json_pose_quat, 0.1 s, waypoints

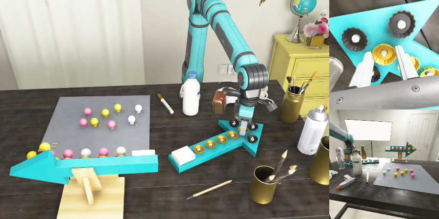R 577 337 47, 0 0 -100, 100 1 0, 38. Camera 1551 369 834, -75 -27 -60, -33 94 0
{"arm": {"position": [0.577, 0.337, 0.047], "rotation": [0.002, -0.702, -0.712, 0.001], "gripper": 0.038}}

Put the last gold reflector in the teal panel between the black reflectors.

{"arm": {"position": [0.577, 0.337, 0.043], "gripper": 0.035}}
